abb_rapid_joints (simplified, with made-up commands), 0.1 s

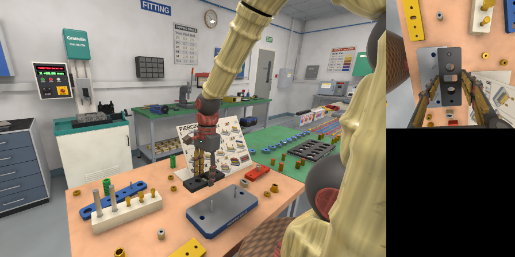R joints -2 -7 35 115 0 35 84, 432 17 131, 1 0 -100, 99 14 1, 57. Torso joints 239. Base. Camera -44 337 496, 83 -47 -29, -49 -87 1
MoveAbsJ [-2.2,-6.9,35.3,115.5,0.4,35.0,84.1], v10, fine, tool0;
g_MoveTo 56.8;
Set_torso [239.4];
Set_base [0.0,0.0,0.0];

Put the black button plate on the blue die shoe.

MoveAbsJ [2.8,-11.0,36.2,120.6,-0.1,33.7,79.3], v300, fine, tool0;
g_MoveTo 47.2;
Set_base [0.3,0.1,0.0];
